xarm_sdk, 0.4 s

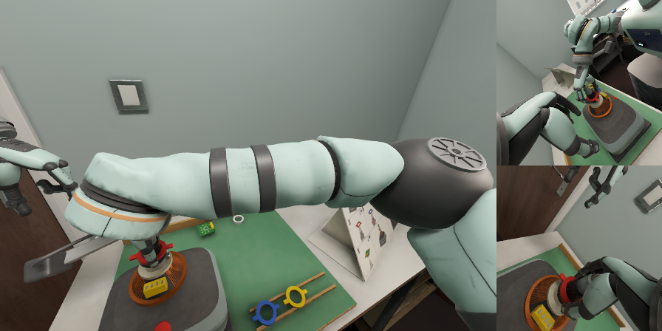R 469 165 993, 1 0 -100, 87 49 1, 41, tips 13 13 104, 20 67 105, 6 66 106. L 480 313 1086, -17 -5 -98, -26 97 0, 33, tips 13 -8 104, 12 -71 105, 5 -37 62. Base. Head -2 7. Camera 249 -1 1262, 91 -4 -41, -4 -100 1
right.set_servo_cartesian([469.5, 164.5, 992.8, 179.7, 0.4, 119.1])
right.set_gripper_position(429)
right.move_thumb(12.9, 12.9, 104.5)
right.move_index(19.8, 66.7, 105.1)
right.move_middle(5.6, 65.7, 105.5)
left.set_servo_cartesian([479.9, 313.2, 1086.4, -179.8, -9.9, -164.8])
left.set_gripper_position(351)
left.move_thumb(12.6, -7.9, 104.5)
left.move_index(12.5, -70.7, 105.4)
left.move_middle(5.5, -36.9, 62.2)
base.move(0.0, 0.0, 0.0)
head.move(-2.1, 7.4)

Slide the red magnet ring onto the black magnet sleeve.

right.set_servo_cartesian([469.4, 164.6, 992.3, 179.7, 0.4, 119.1])
right.set_gripper_position(524)
right.move_thumb(13.1, 7.1, 104.5)
right.move_index(20.0, 71.8, 105.2)
right.move_middle(5.6, 71.5, 105.6)
left.set_servo_cartesian([479.9, 313.3, 1086.3, -179.8, -10.0, -164.8])
left.set_gripper_position(356)
left.move_thumb(12.7, -7.4, 104.5)
left.move_index(12.5, -70.9, 105.4)
left.move_middle(5.5, -36.9, 61.7)
